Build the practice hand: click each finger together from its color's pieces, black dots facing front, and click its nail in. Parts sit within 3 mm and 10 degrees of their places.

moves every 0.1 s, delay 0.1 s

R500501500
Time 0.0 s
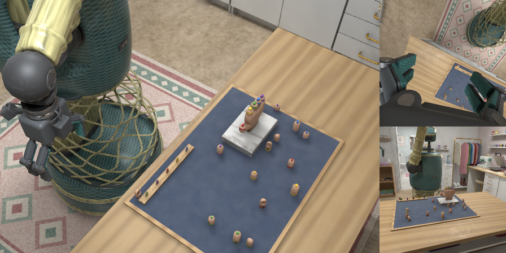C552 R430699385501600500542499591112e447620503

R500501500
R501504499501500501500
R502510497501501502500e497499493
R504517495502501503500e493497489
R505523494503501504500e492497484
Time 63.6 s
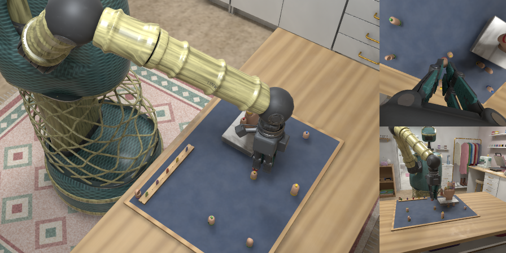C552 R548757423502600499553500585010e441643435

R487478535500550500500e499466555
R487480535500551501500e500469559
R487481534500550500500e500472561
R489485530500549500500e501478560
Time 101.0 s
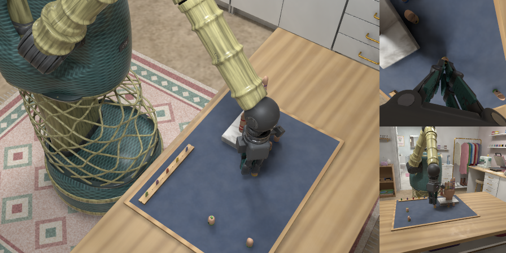C552 R542772428499600499517500401006e472639490

R501465512501475500500
R501466516501467500500
R502468519500460501500
R503469521500455501500
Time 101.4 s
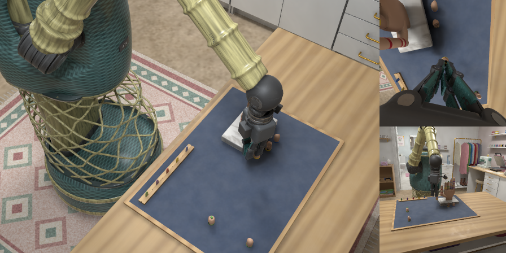C552 R542757433499600499550500413006e461631491

R503469523501454501500e468484481
R503471524501454501500e468487478
R503473525501455500500
R504474526501455500500
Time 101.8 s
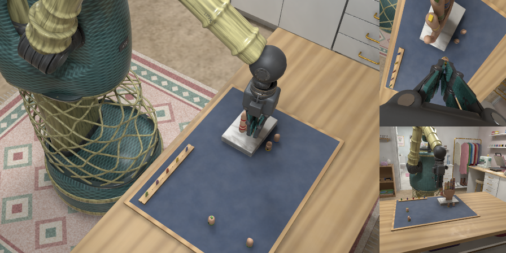C552 R543744441499600498590500457006e448624484

R504476526500454501500
R504479524500454501500
R504483521501455501500e482501470
R503486519501458501500e486504468
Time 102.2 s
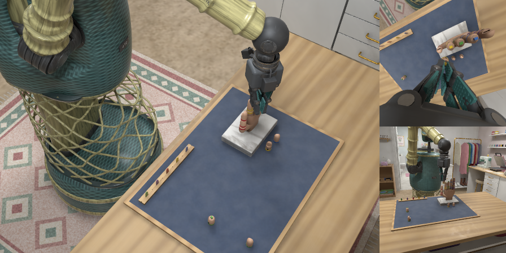C552 R545732454501600498594500534006e438621476

R502490516501465500500
R502494515501473500500
R502498512500483500500
R501503507500492500500
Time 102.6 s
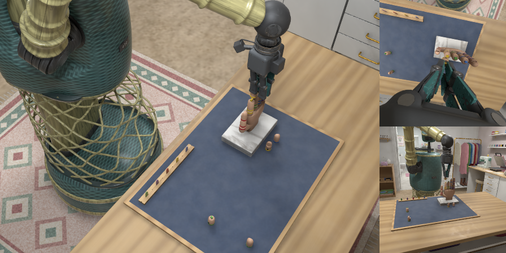C552 R546727461501600499564500577006e434623465

R500508504500497500500
R500511502
R500511500
R500509500
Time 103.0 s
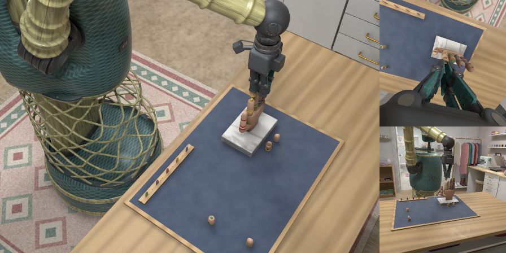C552 R546729463501600499557500582006e435624465

R500507500
hold
R500502500
hold
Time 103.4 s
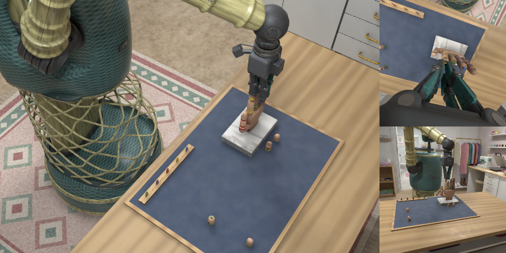C552 R546732463501600499558500582006e436624464

hold
R500504501
R500508501
R500511501
R500512500
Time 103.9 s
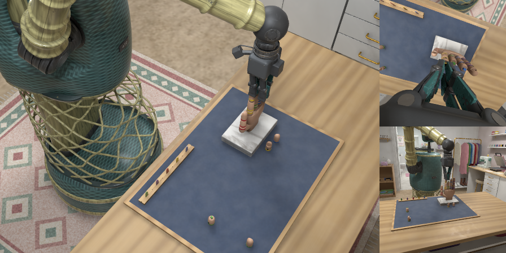C552 R546733463501600499558500582006e436624464

R500515500
R500520500
R501520500
hold
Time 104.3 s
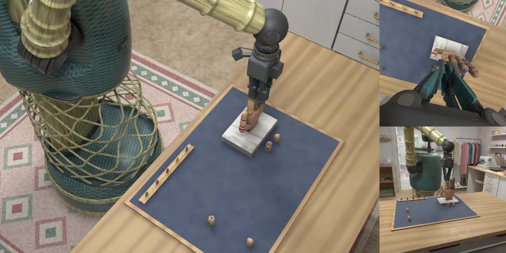C552 R546735463501600500557500582006e438625464

R501519500
hold
R501517500
R501509500
R501501500e496499499
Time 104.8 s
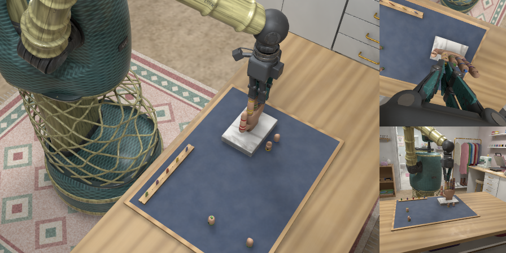C552 R546735463500600500557500582006e438625464

R500499501
hold
R501499501
hold
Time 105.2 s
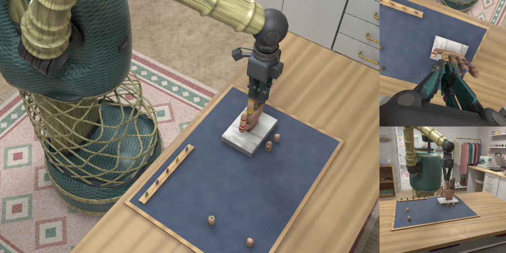C552 R546735463501600499558500582006e437625464

R500501500
hold
hold
hold
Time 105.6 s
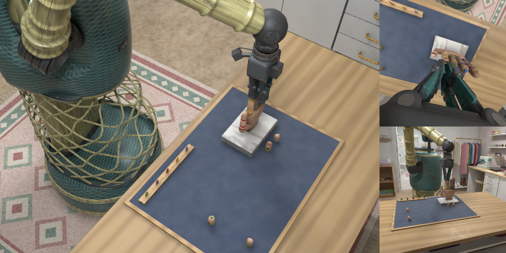C552 R546735463501600499558500582006e437625464

R500501501500500500510
R500501501500500500508
hold
hold
R500501500
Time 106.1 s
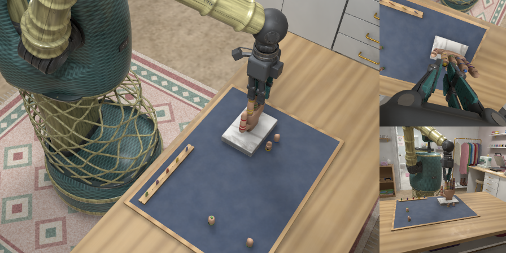C552 R546734463501600499558500582014e437625464

R502496495
R504491487
R505494468500501500500
R504503449500503500500
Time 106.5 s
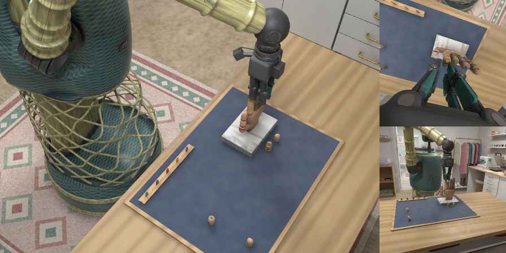C552 R547732460501600499558500582014e436625463

R500513437500505500500e500515470
R494520435500506500500e499517468
R488523437500507500500e496515470
R483525439499508500500e494513472
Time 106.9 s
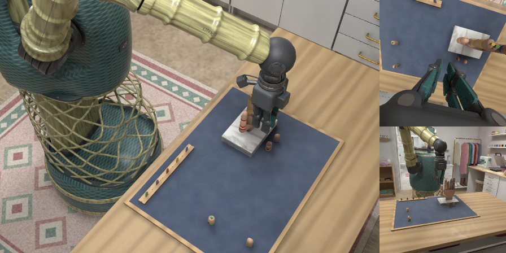C552 R547737435501600500563500578014e437631451

R477527441499508500500
R472529443499508500500
R466532447500508499500
R463533452500508499500e481511476
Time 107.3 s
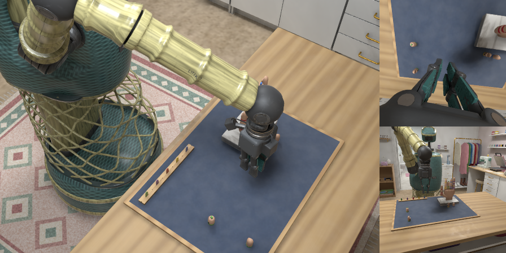C552 R537748409501600500572500570014e433637439

R463533460499507500500e483510479
R467533468499505500500e486509482
R475530479499503500500e492508487
R483527488499502501500e498507491
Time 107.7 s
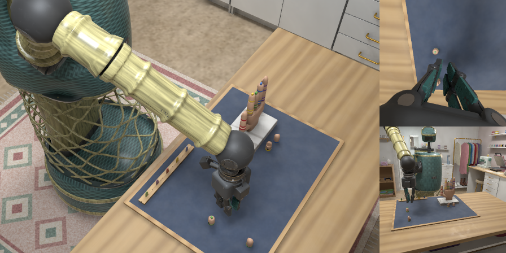C552 R522763390501600500579499562014e426642428

R492520495e502505495
R498513500e504503498
R500508501500500500500e503502499
R501505501
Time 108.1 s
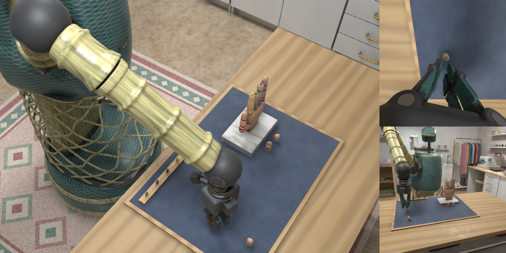C552 R517772387501600499580500560014e426645425

hold
R500501501
hold
hold
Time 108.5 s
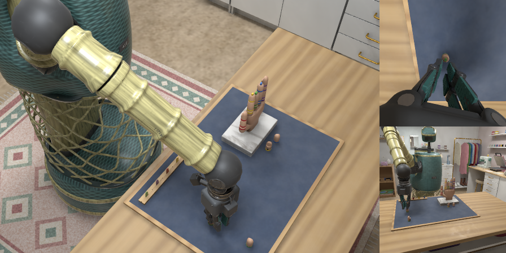C552 R517773387501600499580500560014e426645425

hold
R499506502500501500500
R497511503500502500500
R497511503500502500500
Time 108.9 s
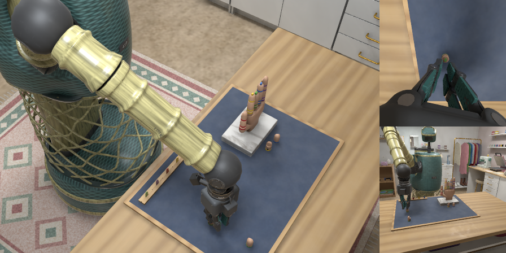C552 R517773387501600499580500560014e427645425

R499507501
R500504501
hold
hold
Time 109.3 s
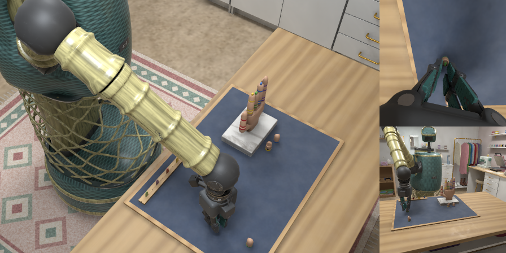C552 R517777387501600499581500559014e428646425

R500500500500500500486
hold
hold
hold
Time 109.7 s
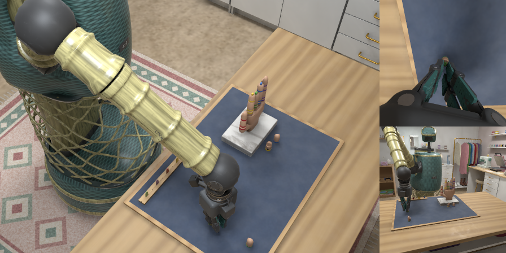C552 R517777387501600499581500559004e428646425

hold
hold
R500492502
R501482505
R506469517500502500500
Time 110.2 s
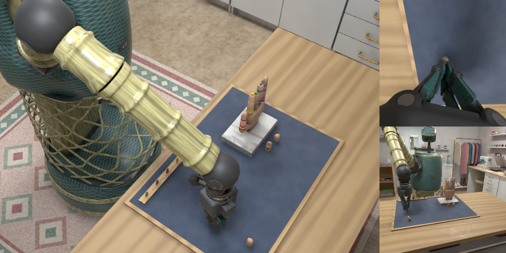C552 R517774388501600499581500559004e427645425

R511461531500505500500e496477526
R514458542499510500500e500473535
R516459548500516500500e505472542
R517461550500523500500e510473549
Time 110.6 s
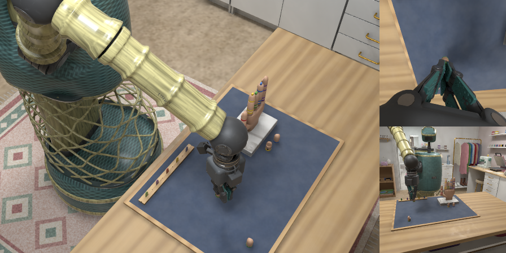C552 R521757402501600498587500549004e426636436

R518464551500527500500
R518465552501530500500
R518465553501531500500
R519466553500531500500e512483559
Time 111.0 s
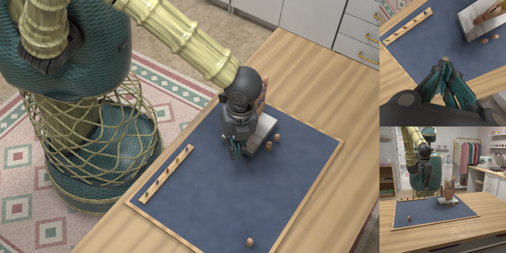C552 R529741425500600498600500509004e431624460

R519468554500530500500
R519470555501530499500
R519473554501529499500
R517480549501524500500
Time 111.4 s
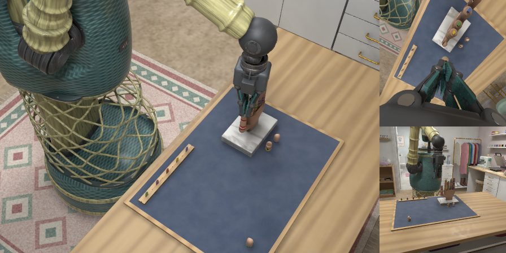C552 R536728445500600498595499469004e435618487

R515488542500518500500
R511500530500511500500e507501524
R506510519501505500500e506502510
R503514508501502500500e505502502
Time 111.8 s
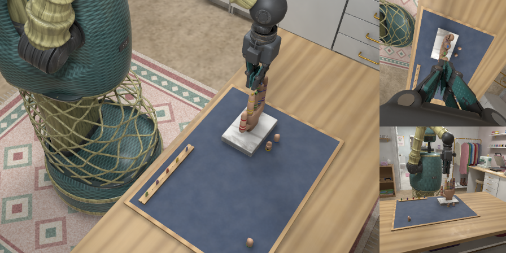C552 R542722464499600498583499444004e440617506

R501513502e504502499
R500510500e503501498
R500509500e502501499
R500507500e501501500
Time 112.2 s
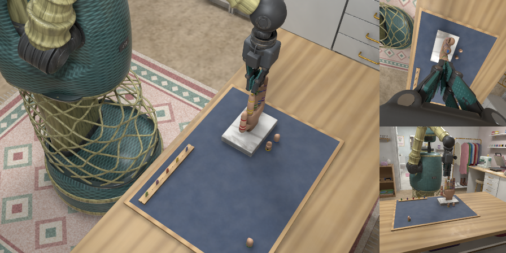C552 R543728466499600499582500442004e442618507

R500504500e500501500
hold
hold
hold
R500504501
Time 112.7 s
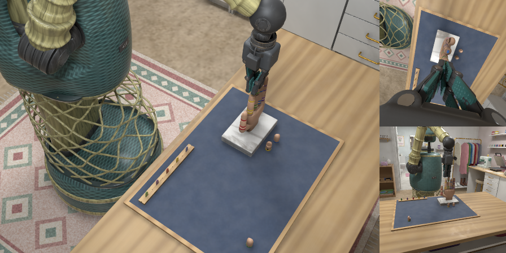C552 R543729466499600499582500442004e442619506

R500508501
R500511501
R500512500
R500514500
